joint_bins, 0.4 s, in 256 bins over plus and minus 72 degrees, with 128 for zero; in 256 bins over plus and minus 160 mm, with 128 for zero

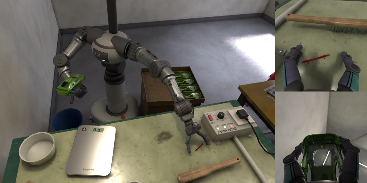R joints 68 11 72 83 111 -89 34, 423 15 813, 70 18 69, -25 97 0, 64, tips 0 -38 96, 8 37 97, -8 38 97. L joints 122 58 -14 38 -32 -13 103, 336 690 781, 45 71 -54, 81 -58 -9, 77, tips 0 46 95, 8 -42 97, -8 -43 97. Torso joints 104. Camera 819 663 1491, -62 -35 -70, -52 85 3

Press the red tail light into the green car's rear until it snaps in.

128 128 128 128 128 128 128 150 128 128 128 128 128 128 128 128 128 117 110 95 131 140 123 169 230 128 126 128 128 128 128 128 128 128 128
